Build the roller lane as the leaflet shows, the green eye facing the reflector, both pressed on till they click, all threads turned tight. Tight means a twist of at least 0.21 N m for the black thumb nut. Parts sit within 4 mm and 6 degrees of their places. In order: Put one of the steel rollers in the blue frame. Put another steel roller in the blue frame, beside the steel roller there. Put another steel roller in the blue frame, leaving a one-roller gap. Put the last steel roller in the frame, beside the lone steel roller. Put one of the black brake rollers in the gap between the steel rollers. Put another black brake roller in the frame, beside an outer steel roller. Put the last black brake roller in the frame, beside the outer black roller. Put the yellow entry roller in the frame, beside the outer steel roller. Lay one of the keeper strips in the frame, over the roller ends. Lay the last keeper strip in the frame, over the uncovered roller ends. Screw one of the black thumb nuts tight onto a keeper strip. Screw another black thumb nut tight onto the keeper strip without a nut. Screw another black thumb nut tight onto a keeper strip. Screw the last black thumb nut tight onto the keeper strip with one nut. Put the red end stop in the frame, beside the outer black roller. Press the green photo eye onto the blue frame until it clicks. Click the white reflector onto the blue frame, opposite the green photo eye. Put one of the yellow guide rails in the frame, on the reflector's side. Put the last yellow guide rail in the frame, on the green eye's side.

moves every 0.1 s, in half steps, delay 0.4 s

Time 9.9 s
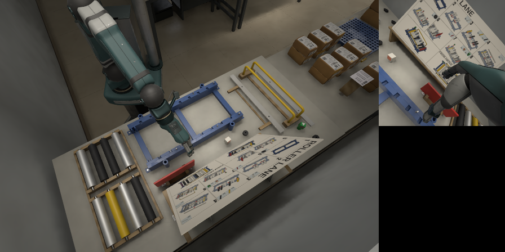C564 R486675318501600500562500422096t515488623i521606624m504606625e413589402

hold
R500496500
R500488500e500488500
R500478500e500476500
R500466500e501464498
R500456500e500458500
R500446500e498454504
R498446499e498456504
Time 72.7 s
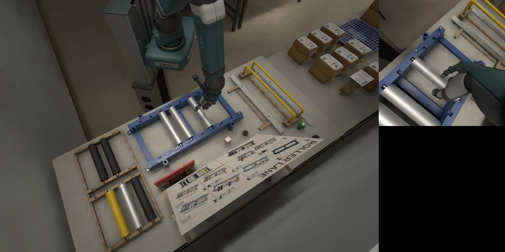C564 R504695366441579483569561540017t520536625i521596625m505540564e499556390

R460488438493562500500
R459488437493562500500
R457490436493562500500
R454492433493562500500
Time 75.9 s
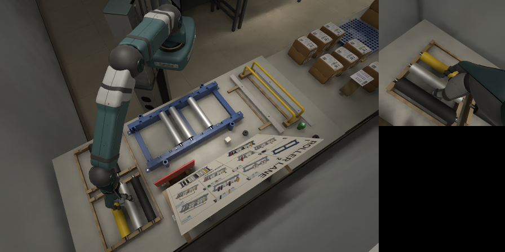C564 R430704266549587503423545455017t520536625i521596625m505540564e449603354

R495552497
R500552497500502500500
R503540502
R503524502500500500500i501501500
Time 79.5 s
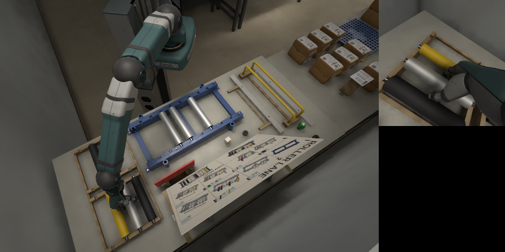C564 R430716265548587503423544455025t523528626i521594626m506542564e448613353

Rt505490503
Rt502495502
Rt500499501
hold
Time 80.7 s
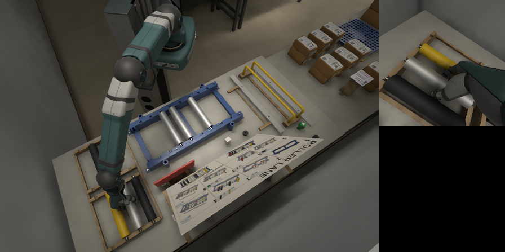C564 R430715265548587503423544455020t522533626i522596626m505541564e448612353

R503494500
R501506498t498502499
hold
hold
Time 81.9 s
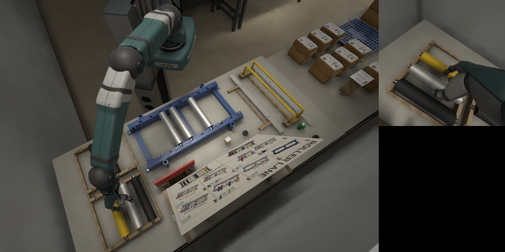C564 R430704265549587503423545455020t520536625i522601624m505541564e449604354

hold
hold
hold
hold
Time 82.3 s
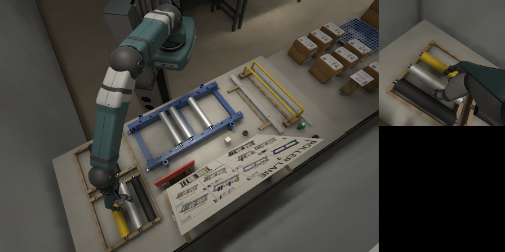C564 R430704265549587503423545455020t520536625i522601624m505541564e449604354

hold
hold
hold
hold
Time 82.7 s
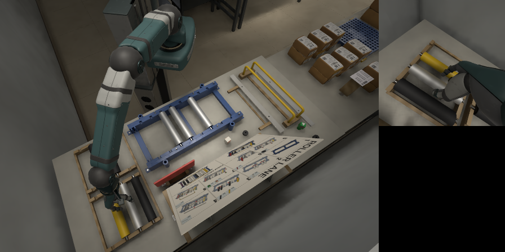C564 R430704265549587503423545455020t520536625i522601624m505541564e449604354

hold
R497520500
R496542499
R498554499
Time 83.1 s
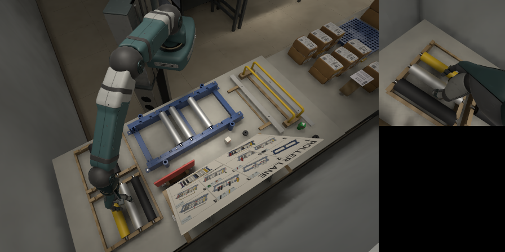C564 R430704265549587503423545455020t520536625i522601624m505541564e449604354

R501550498
R505538503
R503526502
R500514500
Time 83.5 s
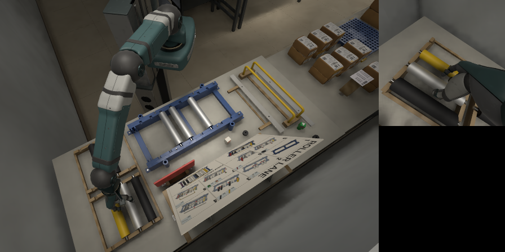C564 R430711265549587503423545455020t520536625i522601624m505541564e448610353

hold
Rm500499501
Rm500499502
hold
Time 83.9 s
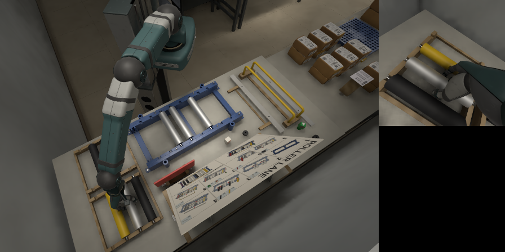C564 R431716265549587503423545455017t520536625i521596626m505541563e449613353

R500502500m501500501
hold
Ri500505499m501501499
Rt501510497i500499499m499500500
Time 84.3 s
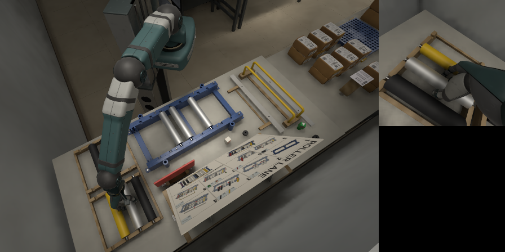C564 R431717265548587503423544455016t520536625i522595626m505540565e449613353

Rt502518494i499493500m499501499
Ri499480500m499501498
Rt502522490i500480500
Rt502527487i501480499m499500498
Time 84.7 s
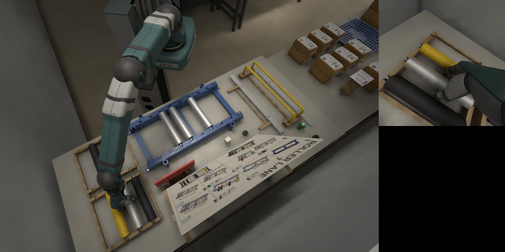C564 R431717265548587503423544455014t520538624i522594626m506540564e449613353

Rt502529486i501480499m500499499
Rm501498500
Rt503528486m502498501
Rt504527486
hold
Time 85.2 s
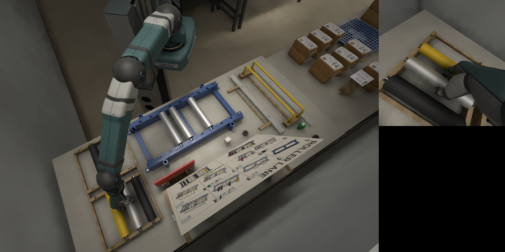C564 R430716265549587503423545455007t521543623i523589626m505541563e448613353

hold
R503486500
R503466500
R502436497
R500410500t504524487i499480500m498502500
R500392500t505523488m497503500
R500386500m497504500
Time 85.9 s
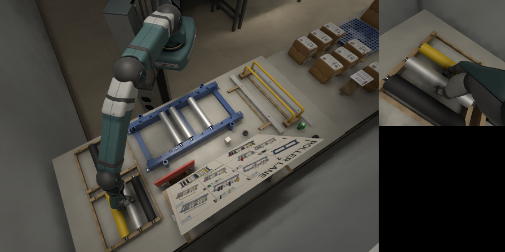C564 R430715266549587504423545455005t522545623i524590626m506539564e449611353

R500384500i498478499m499503500
R502384501500498500500i498477499m501500500
R509386511502492501500t502521489i498480500m503497501
R520394524503484502500
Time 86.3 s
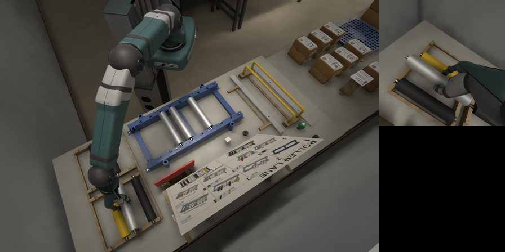C564 R430697265549587503423545455005t524547622i525593626m504541564e450597356

R531418539507474505500m501498500
R543444550509466504500t501520489m500498499
R549470556509464504500t500520489
R551486556508462506500m499500498
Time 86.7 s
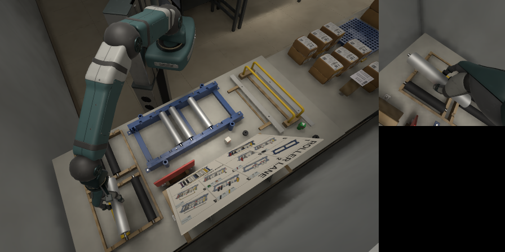C564 R432673267548588505424545453004t525548622i524594625m505541564e452583362

R549494556508462506500m499501499
R549496556509462504500m499503500
R548498553509462504500
R548498553508462503500
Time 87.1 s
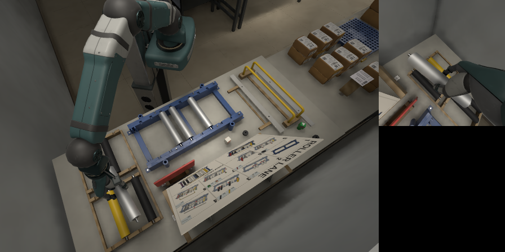C564 R441663279541588523437545437003t524548622i523594625m506539563e457572368

R548498553508462503500
R545498554508462503500
R547498552508462503500
R547498552506462502500
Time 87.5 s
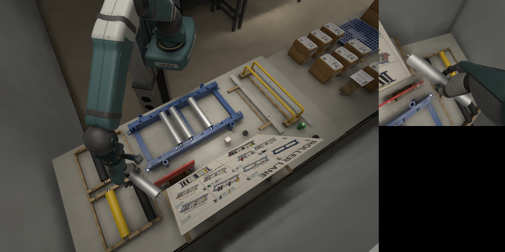C564 R450663290531588536453548426004t524548622i524594625m505541563e461565373

R547498552506462502500
R547498552506462502500
R545498551506462502500
R543498550506462502500
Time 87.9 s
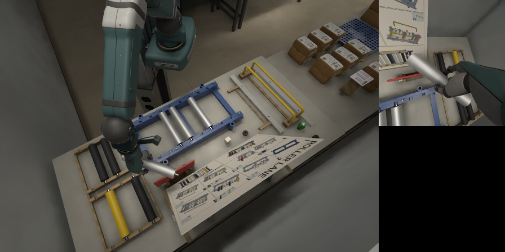C564 R459663301518586548474551418004t523549622i524594625m505542563e466559379

R543498550506462502500
R543498550506462502500
R544498548506462502500
R544500548506462502500
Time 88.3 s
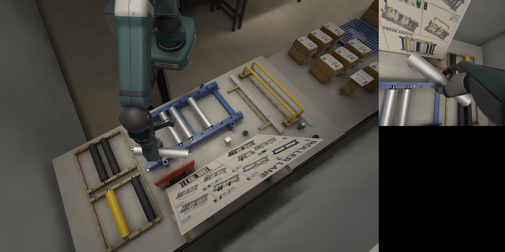C564 R468663313502584554496554416004t523549622i524594625m505542563e470555384

R542498549506462502500
R540498548506462502500
R540498548504462501500
R540500548504462501500
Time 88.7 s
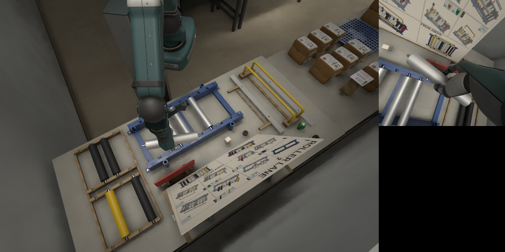C564 R476663323486582556519558420004t523549622i524594625m505542563e475552388

R538498546506462499500
R537498545507462500500
R537498545506464499500
R537500545504462501500
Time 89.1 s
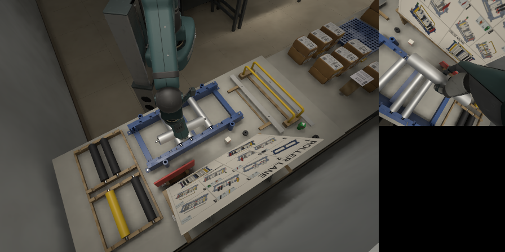C564 R484663333470580552539560431004t523549622i524594625m505542563e478549394

R535498544504462501500
R535498544506462499500
R533498543506462499500
R532498542506462499500
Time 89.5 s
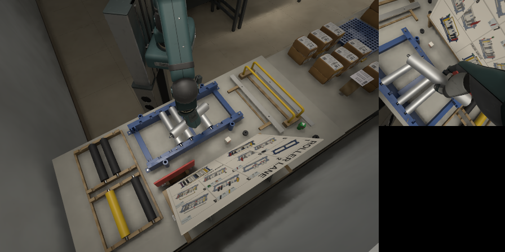C564 R491663342456578546556563447004t524549622i524594625m505542563e482547398

R531498543506462499500
R529498542506462499500
R529498542506462499500
R529500539506464499500
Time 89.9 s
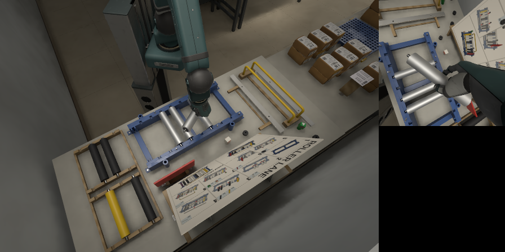C564 R498663351445576534569565467004t523549622i524594625m505542563e485545403

R529500539504464501500
R527500538506462499500
R526504540506462499500
R527510538506462499500
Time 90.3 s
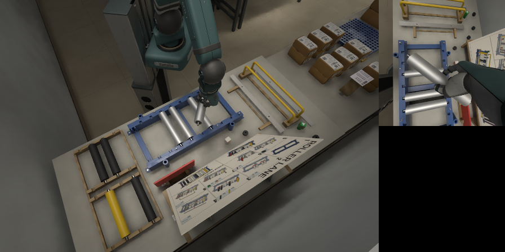C564 R506663361437575519575565492004t523549622i524594625m505542563e487544407

R525518537506462499500
R524528536507462500500
R520552534504464501500
R519576528504470501500
